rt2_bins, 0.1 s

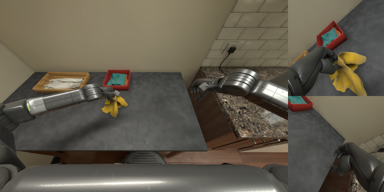R 394 -282 173, 0 0 -100, 99 14 0, 34, tips 15 22 124, 21 71 125, 4 71 125, -12 71 121, -27 74 109. L 447 218 58, 0 0 -100, -100 0 0, 0, tips 18 -40 124, 25 -55 125, 5 -53 126, -12 -50 122, -27 -51 109. Base. Head 0 53. Camera 67 -1 594, 60 0 -80, 0 -100 0

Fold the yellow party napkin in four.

0 128 128 128 128 128 128 165 128 128 128 128 128 128 128 128 128 128 128 128 128 128 128 133 128 125 128 128 128 255 128 128 128 128 128 128 128 128 128 128 128 128 128 128 128 128 128 128 128 128
